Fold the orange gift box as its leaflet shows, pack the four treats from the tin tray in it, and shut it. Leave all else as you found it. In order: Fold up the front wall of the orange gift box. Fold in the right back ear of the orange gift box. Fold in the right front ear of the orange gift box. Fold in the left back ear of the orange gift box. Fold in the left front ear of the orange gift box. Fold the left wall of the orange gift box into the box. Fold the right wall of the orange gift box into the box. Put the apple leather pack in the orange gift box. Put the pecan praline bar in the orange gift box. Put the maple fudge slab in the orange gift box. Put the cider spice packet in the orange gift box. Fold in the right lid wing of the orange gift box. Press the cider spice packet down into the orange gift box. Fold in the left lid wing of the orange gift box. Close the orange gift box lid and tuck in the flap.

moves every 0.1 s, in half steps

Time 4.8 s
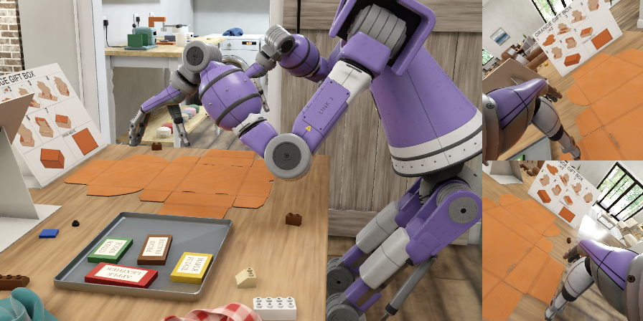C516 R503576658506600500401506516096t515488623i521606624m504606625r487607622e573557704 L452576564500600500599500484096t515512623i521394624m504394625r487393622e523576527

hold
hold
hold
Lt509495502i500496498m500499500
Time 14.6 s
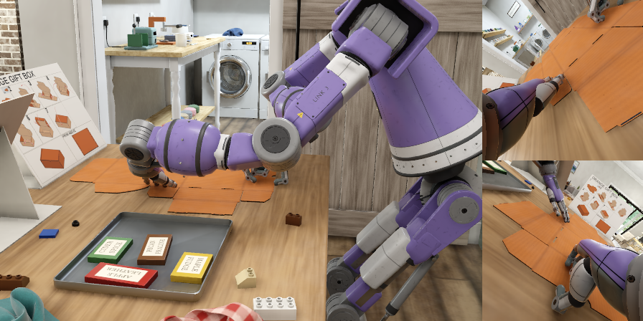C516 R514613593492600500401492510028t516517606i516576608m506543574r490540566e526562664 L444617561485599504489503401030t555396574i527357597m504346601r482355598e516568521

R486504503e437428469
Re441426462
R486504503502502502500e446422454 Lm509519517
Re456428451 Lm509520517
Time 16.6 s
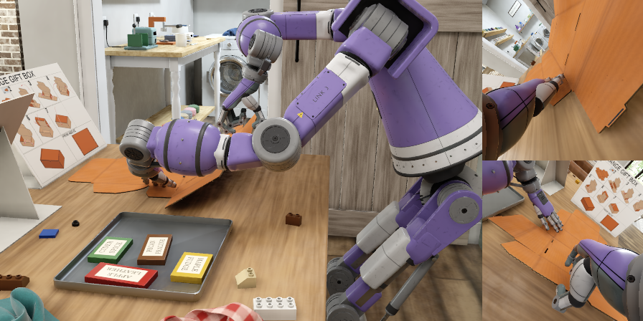C516 R500577595530595496405530511026t516519606i516576608m506543574r490540566e511516669 L444617561485599504490503401030t555396574i526356597m504346602r482355598e516568521

R418446508498500472500t500503498 Li502505505
R416452508496502472500t501502498
R414460509496500474500t501501499
R418470508498500476500t501500499e490486469
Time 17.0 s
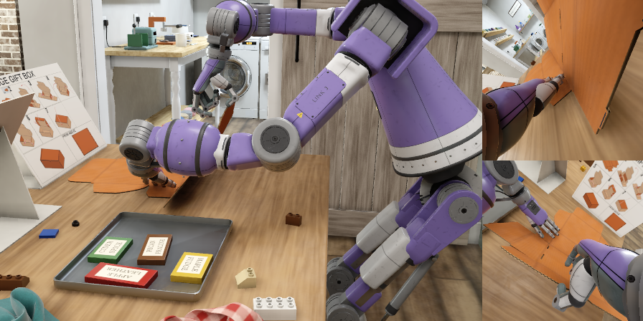C516 R484566597549587494413549510025t516520605i516576608m506543574r490540566e510512668 L444617561485599504490503401030t555396574i527356597m504346601r482355598e516568521

R424478508498500478500 Lm512519516
R434484507498500480500t501499499
R456494503499500488500 Li501506506
Rt501498500
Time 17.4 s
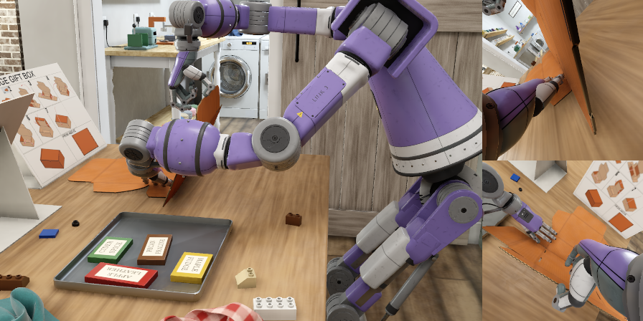C516 R472561598560580493421560509025t516519606i516576608m506543574r490540566e508510660 L443616561485599505489503401030t555396574i527356597m504346601r482355598e516567521

R524512496503500508500 Lm512519516
R562522493504500520500
R582534492504500526500t501499499
R587546489504500528500e513504537
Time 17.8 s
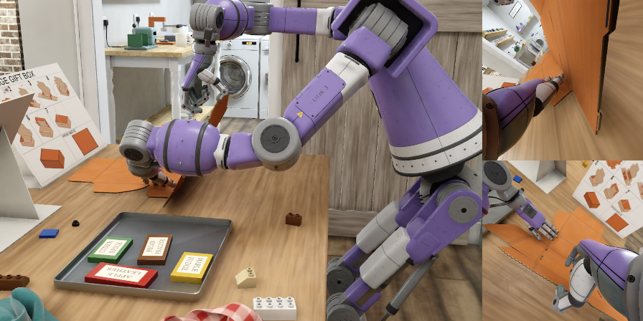C516 R482565597550586494414550510028t516517606i516576608m506543574r490540566e510511667 L444616561485599505489503401029t555396574i527357597m504347602r482355598e516567521

R587556489504500530500
R586564491504500530500t501500499
R576572492504500530500 Lm513519516
R568576493504500528500
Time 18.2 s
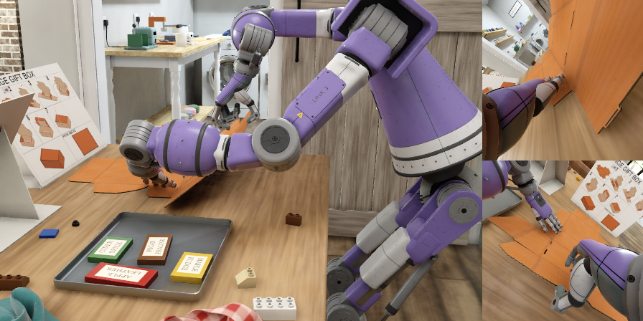C516 R500578595529596497405530511028t517517607i516576608m506543574r490540566e511515669 L444617561485599505489503401029t555396574i527357597m504347602r482355598e516568521

R550556494504500528500
R532534496504500526500
R524522496504500526500t500500499
R524520498504500526500e491516461
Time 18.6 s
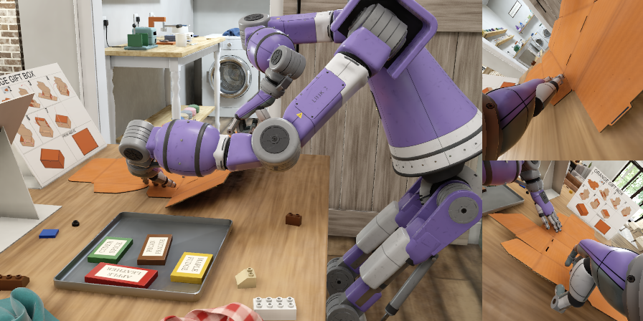C516 R507586594512599499401512512027t517518606i516576608m506543574r490540566e509521663 L443617561485599505489503401029t555396574i527357597m505347602r482355598e516568521

R528512498502500526500t499500500e491512457 Li500505506
R530504496502500526500
R522500496501500518500
R512500497503500510500 Lm511519516
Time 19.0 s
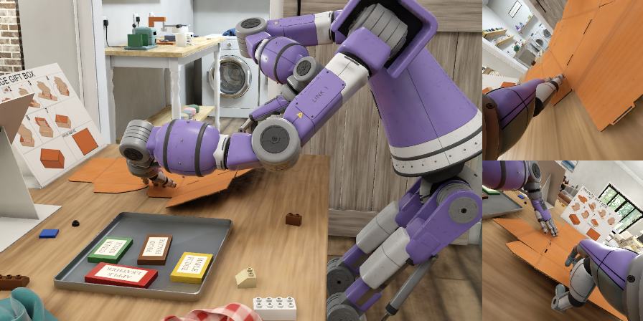C516 R513588593492600500401492512027t516518606i516576608m506543574r490540566e507524655 L443617561485599505489503401030t555396574i527357597m505346602r482355598e516567521

Li500505505
hold
hold
hold
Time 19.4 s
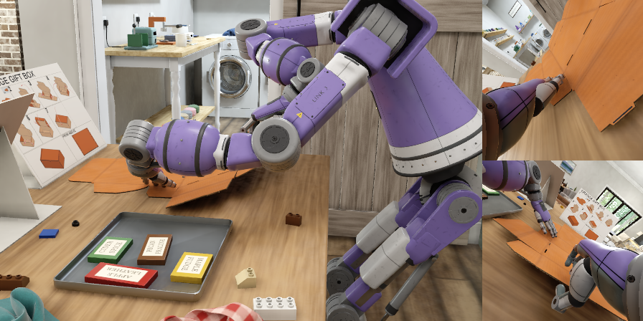C516 R513588593491600501401490512027t516518606i516576608m506543574r490540566e507525653 L443617561485599505489503401030t555396574i527357597m505346602r482355598e516567521

R496510506501498510500
R491520511502498520500 Li499505505
R481526517502498520500
R471526520501500516500 L510526495
